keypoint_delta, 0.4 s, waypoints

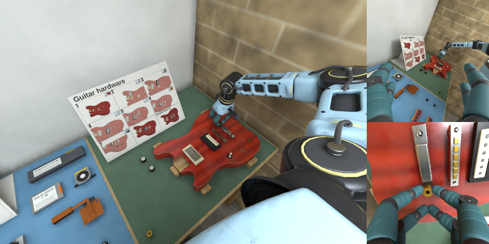R 163 587 524, -5 99 10, -86 0 -51, 11, tips 19 -14 131, 19 14 131, -19 6 128, -19 -6 128. L -471 305 -61, 51 14 85, 82 -37 -44, 112, tips 19 66 131, 19 -66 131, -19 -66 131, -19 66 131. Base. Head -38 49. Camera 664, 0 75 66, 100 0 0

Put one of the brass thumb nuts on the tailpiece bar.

R501500502518500481534500527t500507497i500488495m500494497r500506497 L499500500 B500500500
